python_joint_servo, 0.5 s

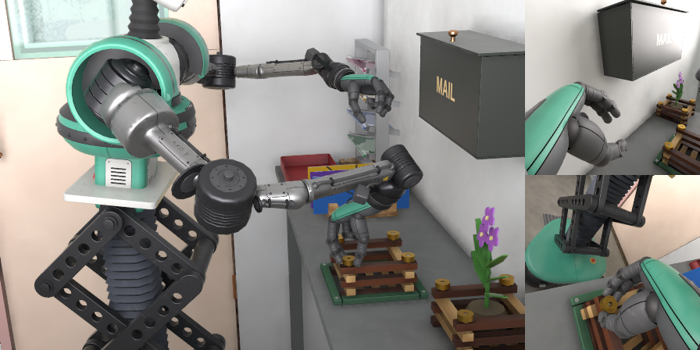R joints 57 37 -52 78 92 -106 -107, 451 -184 87, 0 0 -100, -80 60 0, 20, tips 16 27 125, 24 63 125, 6 63 126, -10 40 66, -21 39 59. L joints 40 72 -34 112 115 -30 -5, 519 170 291, 11 -70 -71, -85 30 -43, 32, tips 15 -23 124, 24 -71 125, 6 -70 125, -10 -40 66, -21 -39 59. Torso joints 249. Base. Camera 402 -1432 641, -8 95 -29, 100 8 -4
right.servo_j([0.991, 0.642, -0.914, 1.364, 1.613, -1.854, -1.875])
right.gripper.move(0.020)
right.move_thumb(0.016, 0.027, 0.125)
right.move_index(0.024, 0.063, 0.125)
right.move_middle(0.006, 0.063, 0.126)
right.move_ring(-0.010, 0.040, 0.066)
right.move_little(-0.021, 0.039, 0.059)
left.servo_j([0.690, 1.252, -0.592, 1.957, 2.001, -0.532, -0.083])
left.gripper.move(0.032)
left.move_thumb(0.015, -0.023, 0.124)
left.move_index(0.024, -0.071, 0.125)
left.move_middle(0.006, -0.070, 0.125)
left.move_ring(-0.010, -0.040, 0.066)
left.move_little(-0.021, -0.039, 0.059)
torso.move(0.249)
base.move(0.000, 0.000, 0.000)

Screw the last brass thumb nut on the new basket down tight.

right.servo_j([0.860, 0.753, -0.798, 1.512, 1.637, -1.624, -1.513])
right.gripper.move(0.003)
right.move_thumb(0.016, 0.037, 0.123)
right.move_index(0.023, 0.059, 0.124)
right.move_middle(0.006, 0.059, 0.124)
right.move_ring(-0.010, 0.040, 0.063)
right.move_little(-0.021, 0.039, 0.057)
left.servo_j([0.689, 1.253, -0.592, 1.957, 2.002, -0.532, -0.084])
left.move_index(0.024, -0.070, 0.125)
